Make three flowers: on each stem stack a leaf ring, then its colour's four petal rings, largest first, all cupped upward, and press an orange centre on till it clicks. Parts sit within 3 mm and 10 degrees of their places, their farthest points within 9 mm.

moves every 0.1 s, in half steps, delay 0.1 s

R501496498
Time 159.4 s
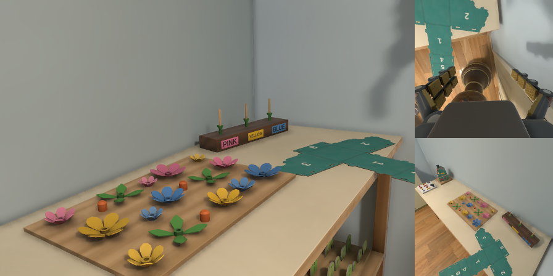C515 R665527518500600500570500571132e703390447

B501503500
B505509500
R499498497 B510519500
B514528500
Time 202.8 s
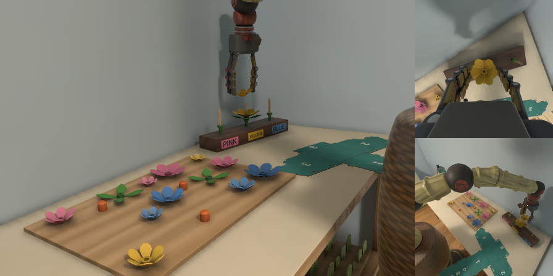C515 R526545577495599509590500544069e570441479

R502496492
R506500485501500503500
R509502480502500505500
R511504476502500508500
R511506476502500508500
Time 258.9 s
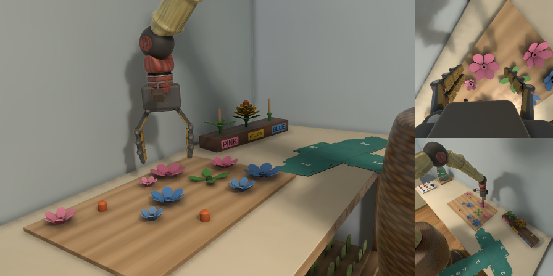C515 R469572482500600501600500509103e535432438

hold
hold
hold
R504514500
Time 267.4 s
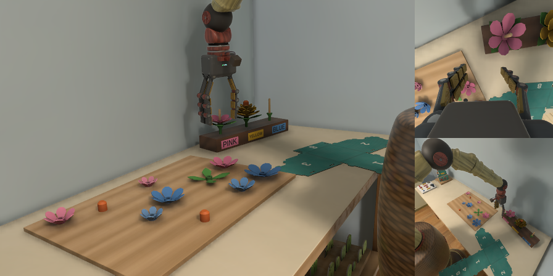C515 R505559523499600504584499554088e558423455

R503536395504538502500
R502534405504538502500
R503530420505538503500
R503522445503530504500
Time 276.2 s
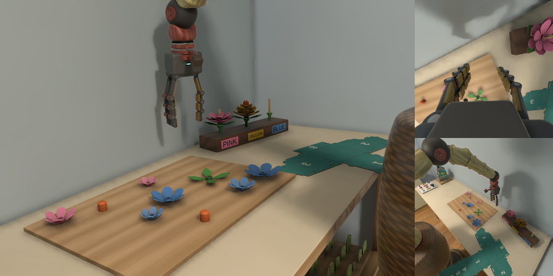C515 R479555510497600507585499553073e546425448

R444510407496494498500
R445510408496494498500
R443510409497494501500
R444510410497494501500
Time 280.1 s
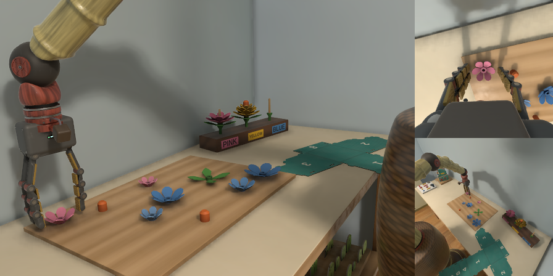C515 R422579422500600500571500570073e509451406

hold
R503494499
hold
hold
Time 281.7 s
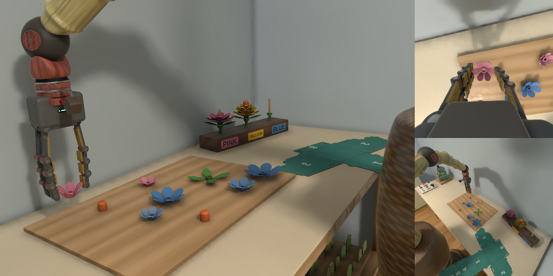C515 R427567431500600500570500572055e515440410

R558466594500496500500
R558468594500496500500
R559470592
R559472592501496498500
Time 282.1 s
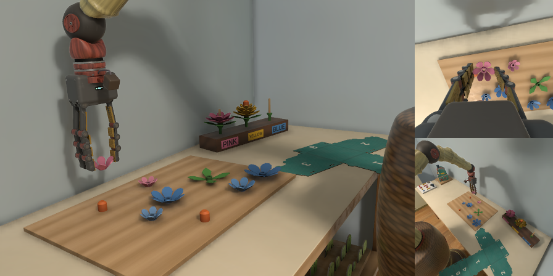C515 R439560451499600500568501574055e523432420

R560472595501496498500
R560474595501496498500
R560476595500496500500
R560476595500496500500
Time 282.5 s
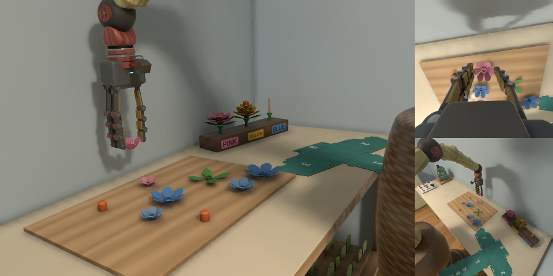C515 R452555471500600500566500575055e530428430

R560476595501496498500
R559476596503496499500
R559480596
R560480595500496500500
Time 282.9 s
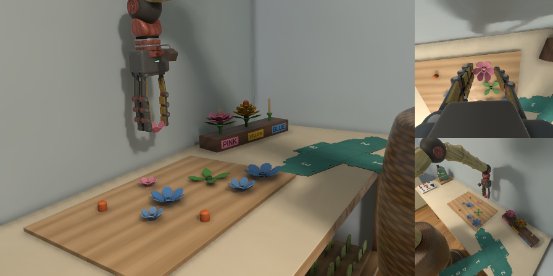C515 R464551492500600500563500577055e538426440

R560482595500496500500
R561482597500496500500
R562484596501496498500
R560484595503496499500
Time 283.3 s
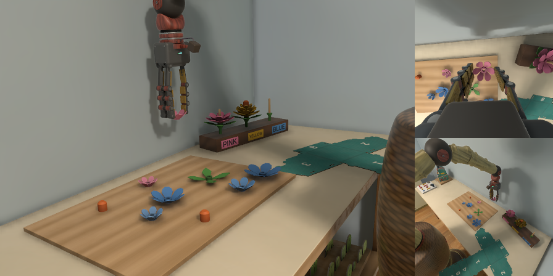C515 R476548513500600499561501579055e544427450

R560486595
R560488595502496501500
R560492595
R557492591500496500500
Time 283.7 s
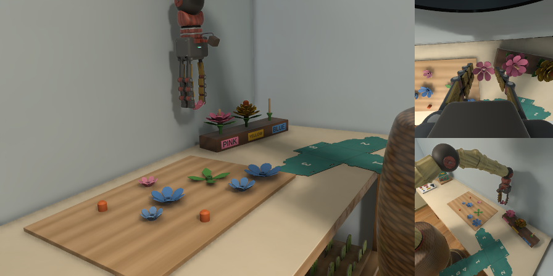C515 R489545534500600500559500581055e551431460

R551494578501496498500
R540496561503496499500
R528498540
R517496523502498501500
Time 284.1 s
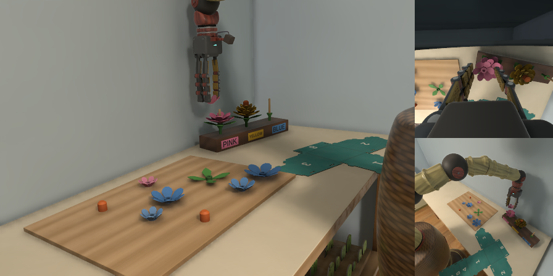C515 R500545551500600499556501583055e555438469

R507496508
hold
R500498496
hold
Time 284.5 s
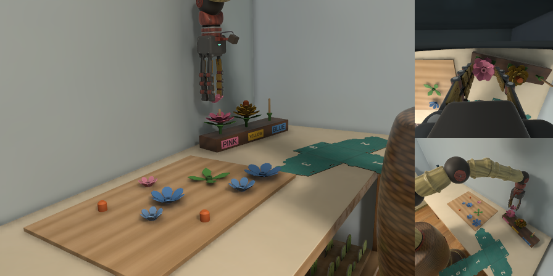C515 R502545555500600500556500583055e557440471

hold
hold
R500496496
R498496495
hold
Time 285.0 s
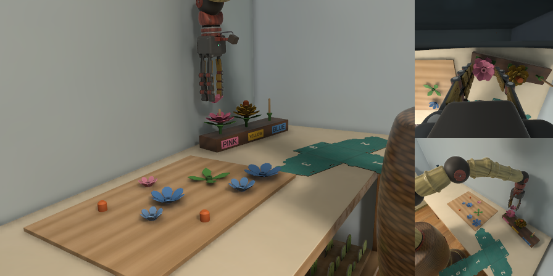C515 R502545555500600500556500583055e557440471

hold
hold
R508500493
R514504487498500499500
R518506485
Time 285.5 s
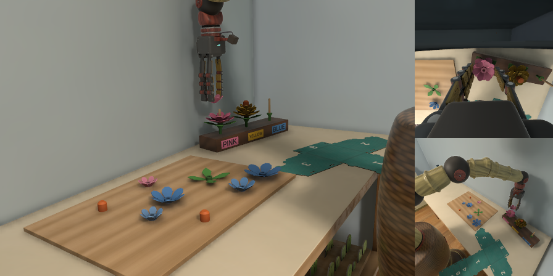C515 R502545554500600500556500583055e557439471

R517504486
R516506488
R510510490497500501500
R505510496
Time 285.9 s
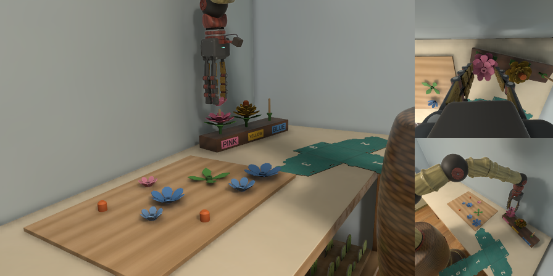C515 R505548552500600499556501583055e558437470

R501508498500500500500
R501506498
R499504497
R501508498
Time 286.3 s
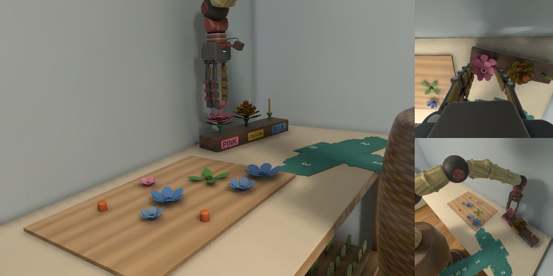C515 R505550551500600498556502583055e558438470

R501512498
R501518498
R501520498
R502518496
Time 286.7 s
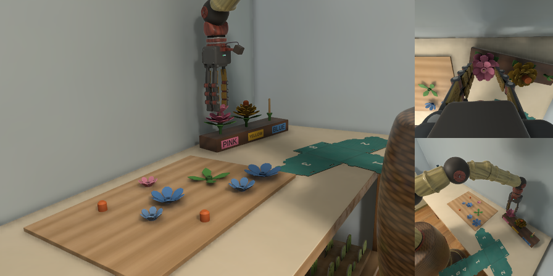C515 R505553551500600498556501583055e558440471

R502510496500500500515
R501504498
R501500498
hold
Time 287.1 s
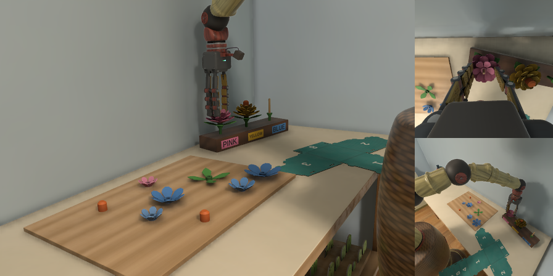C515 R505557551500600498556502583055e557442472

hold
hold
hold
hold
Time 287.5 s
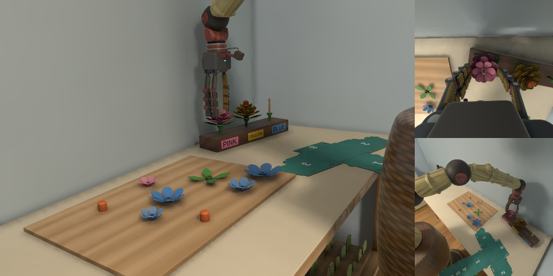C515 R505557551500600498556502583070e557442472

hold
R502484496
R500472496
R498464492
R494464483500498500487
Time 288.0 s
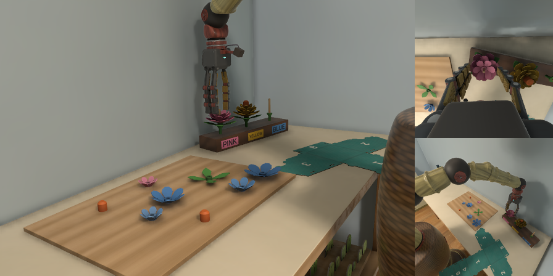C515 R505554551500600498556502583070e557441471

R482474463500494500500
R468488437500494500500
R458500418500494500500
R452508409500494500500
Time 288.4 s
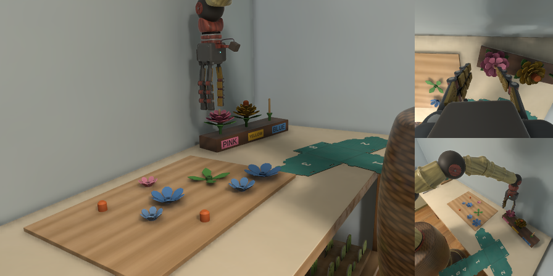C515 R500550542500600499553501585062e556435466

R451512407500492500500
R453516408500492500500
R454518409500494500500
R454520409500494500500
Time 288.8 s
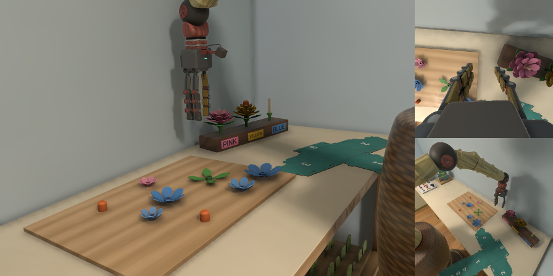C515 R489554522500600499548501588057e550429457

R453520408500494500500
R454520409499494502500
R453520410499494502500
R455522411499492502500
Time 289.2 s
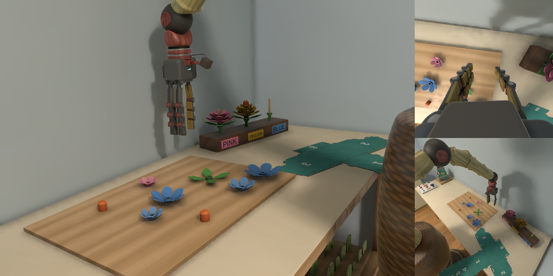C515 R479559502500600500544500590057e544427447

R455524411500492500500
R455526411500494500500
R455524411499494502500
R456522414499494502500
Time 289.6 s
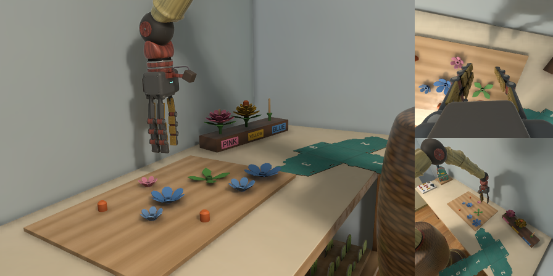C515 R468565483501600500539499592057e537428438

R463520422499494502500
R469518435499494502500
R478512456499494502500
R489504474
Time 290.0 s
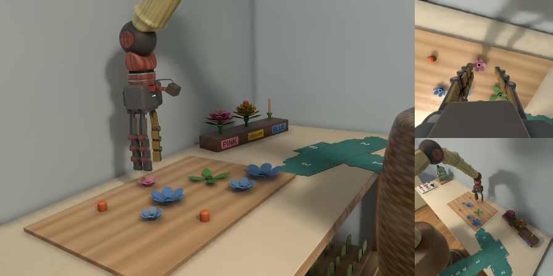C515 R460570468500600500535499594057e531430431

R497500489
hold
hold
R503494499500498500500
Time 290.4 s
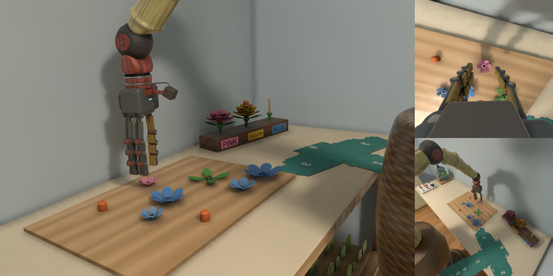C515 R459571465500600500534500594057e530431429

hold
R503498499
R502514501
R503528504500498500500
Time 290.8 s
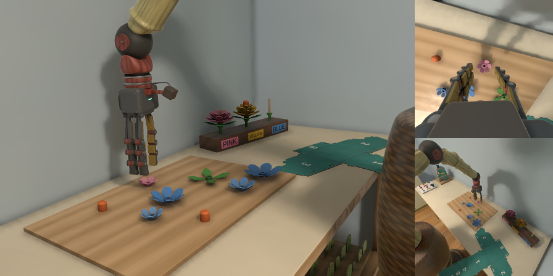C515 R459571465500600500533500594057e529431429

R504536502
R502530501
R503516499
hold
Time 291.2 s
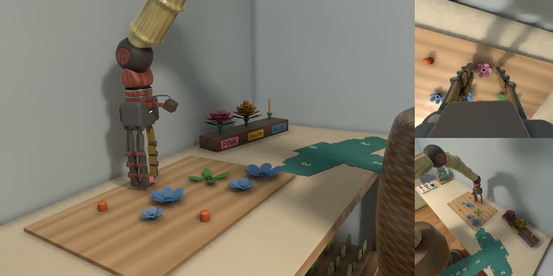C515 R459579466500600500533500595057e527436430

hold
R503494499499500502483
hold
R502498501500500500500
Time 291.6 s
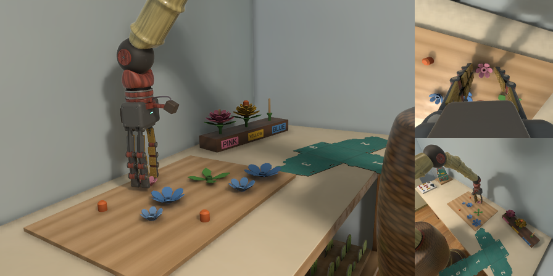C515 R459579466500600500533500595057e527436430

hold
R503496499
hold
hold
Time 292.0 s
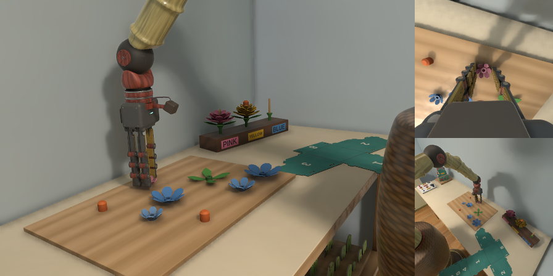C515 R459579466500600500533500595040e527437430

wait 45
R502492501
R502480501
R504468502
R506458506500504500500
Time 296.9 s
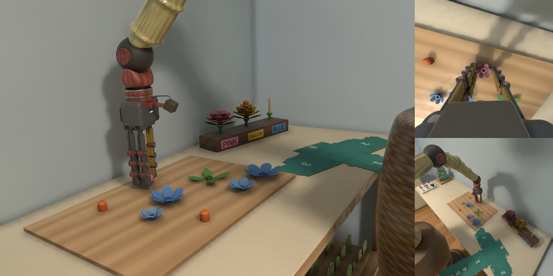C515 R459577466500600500533500595040e528436430

R512452516500510500500
R523448540500516500500
R536450563500518500500
R542450580500520500500
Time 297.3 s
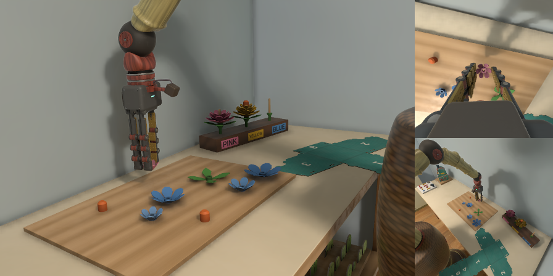C515 R461568470500600500539500592040e531430431

R548454588500520500500
R548458591500520500500
R548460591500522500500
R548464591501522498500
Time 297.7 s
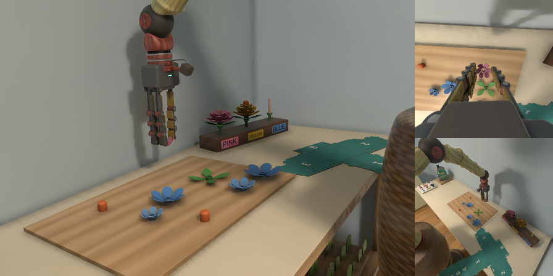C515 R470559488499600500552500585040e539426439

R550466591501520498500
R549468593500520500500
R549468593500520500500
R551472594501520498500
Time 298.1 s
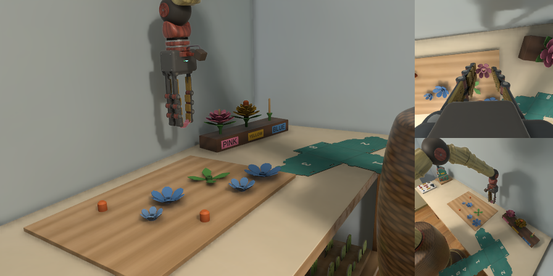C515 R480552508500600499565501576040e546425448

R551474594503520499500
R551478594502522501500
R551480594502522501500
R551484594501520498500
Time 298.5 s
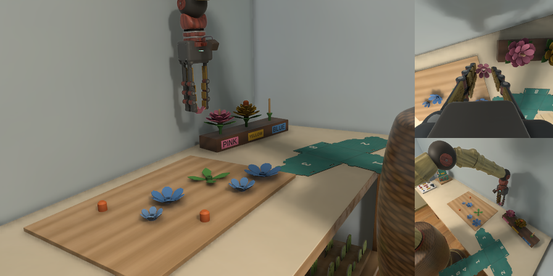C515 R491547529500600500576501565040e552428458

R548486591501520498500
R541492575502520501500
R533494559502520501500
R523496538503516499500
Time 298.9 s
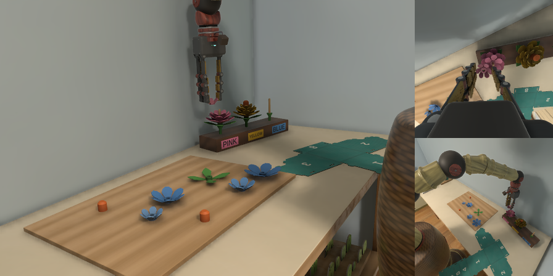C515 R501545548500600499585501552040e556436468

R513496523503512499500
R505498507
R503496499500502500500
hold
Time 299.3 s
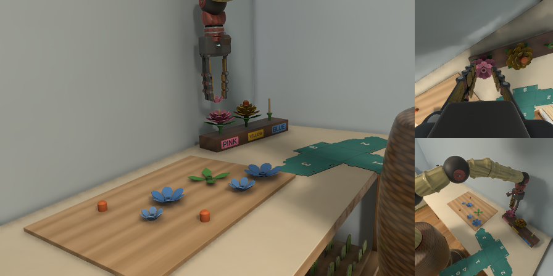C515 R504545555500600500590500544040e558439471

hold
R504500489
R509506480
R510510478
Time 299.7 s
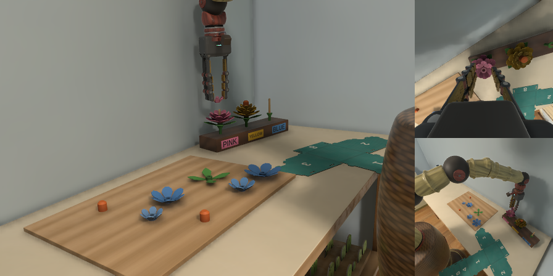C515 R504545554500600500590500544040e558438471

R508514482
R504512489
R502508496
R500506500
